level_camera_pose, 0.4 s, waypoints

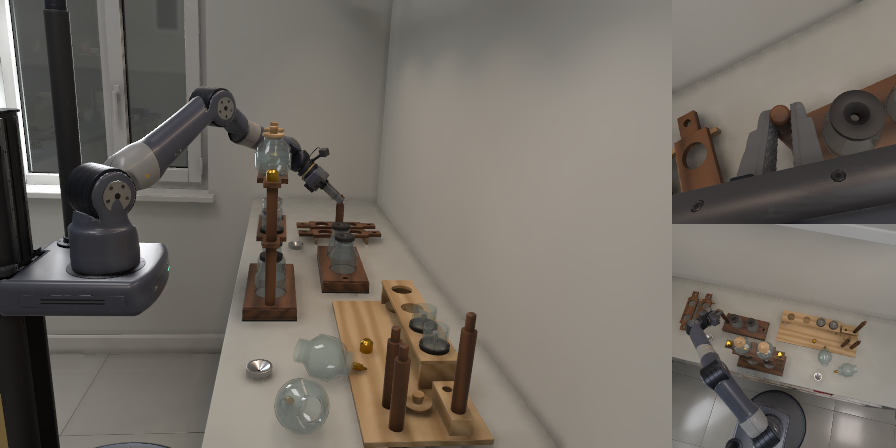R 32 377 1589, 77 64 -8, -10 -1 -100, 15. Base. Camera 1399, 2 28 96, 100 -5 0
R508594647577564492490499400015 B500500500

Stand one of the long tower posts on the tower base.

R508595647575565492491498400030
